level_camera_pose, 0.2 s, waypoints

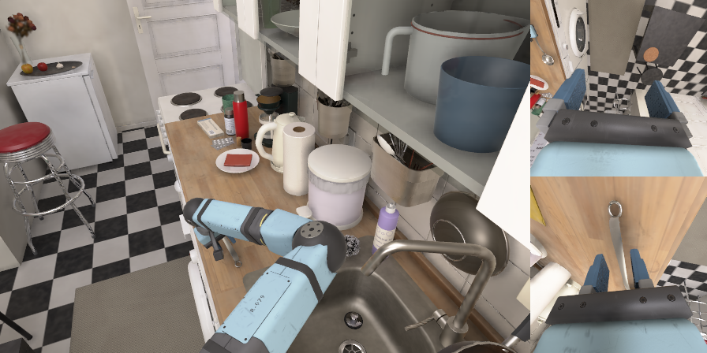R -155 781 737, 30 93 24, -83 37 -41, 36. L -586 273 458, 0 100 0, -94 0 -34, 94. Camera 846, -2 59 81, 100 4 0
R461695434530593524417537459036 L353568364500600500406500466094

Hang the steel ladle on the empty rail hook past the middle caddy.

R462700436530592524417537459036
